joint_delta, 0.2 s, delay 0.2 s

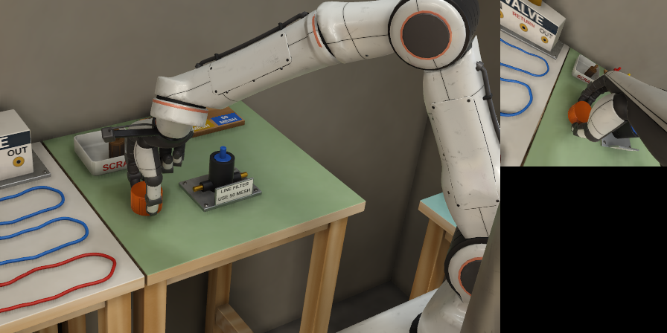R joints -34 19 108 -58 43 71, 611 272 31, -1 0 -100, 97 -23 -1, 52, tips 22 28 177, 34 101 178, 9 101 178, -14 57 94, -30 56 85. Torso joints 454. Camera -466 824 873, 68 -49 -54, -54 -84 8

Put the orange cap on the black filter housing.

R500500500500500500481t503541488i498481495m499481493r500500496l501500496
